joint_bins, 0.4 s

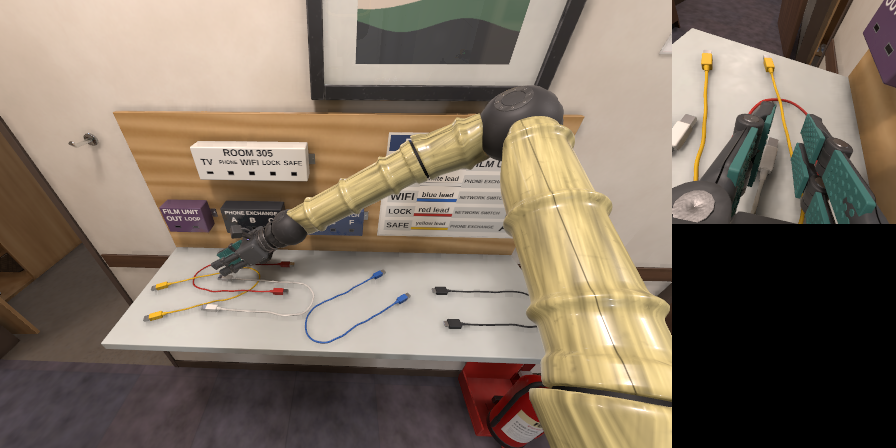R joints 115 18 53 109 9 -1 96, 689 220 65, 16 82 -55, 98 -18 1, 28. Torso joints 558. Head -7 36. Camera 137 -12 572, 80 -10 -59, -13 -99 0

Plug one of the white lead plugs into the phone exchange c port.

74 155 170 135 105 148 107 63 128 128 128
